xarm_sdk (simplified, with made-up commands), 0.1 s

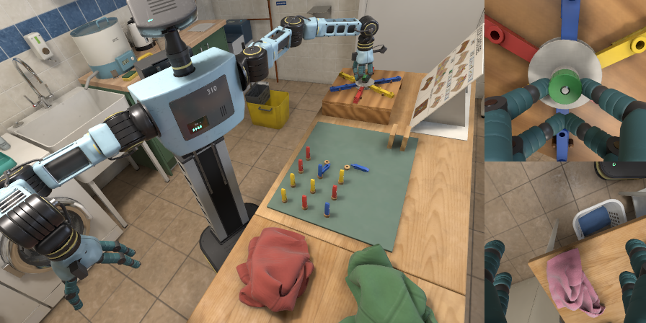R 361 -439 258, 0 0 -100, 0 100 0, 112, tips 19 -66 131, 19 66 131, -19 66 131, -19 -66 131. L 138 754 125, 0 0 -100, 82 -58 0, 22, tips 19 19 130, 19 -19 131, -19 -5 125, -19 5 125. Base. Camera 802 -257 776, -66 32 -68, 58 79 -19
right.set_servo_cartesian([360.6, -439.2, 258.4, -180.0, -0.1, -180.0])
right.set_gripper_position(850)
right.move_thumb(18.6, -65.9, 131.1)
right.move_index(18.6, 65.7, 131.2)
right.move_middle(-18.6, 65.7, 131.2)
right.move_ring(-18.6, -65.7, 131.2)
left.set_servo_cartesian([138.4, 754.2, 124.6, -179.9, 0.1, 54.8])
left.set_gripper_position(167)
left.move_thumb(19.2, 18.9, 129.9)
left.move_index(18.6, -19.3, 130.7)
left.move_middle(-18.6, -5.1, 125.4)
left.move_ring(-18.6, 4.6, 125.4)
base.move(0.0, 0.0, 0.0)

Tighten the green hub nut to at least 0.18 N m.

right.set_servo_cartesian([360.4, -439.5, 258.3, -180.0, -0.1, -180.0])
left.set_servo_cartesian([136.9, 754.9, 125.8, -179.9, 0.2, 48.6])
left.set_gripper_position(54)
left.move_thumb(18.6, -7.9, 116.4)
left.move_index(18.6, 21.0, 104.6)
left.move_middle(-18.6, 19.0, 108.6)
left.move_ring(-18.6, -19.0, 107.7)
base.move(0.0, 0.1, 0.0)
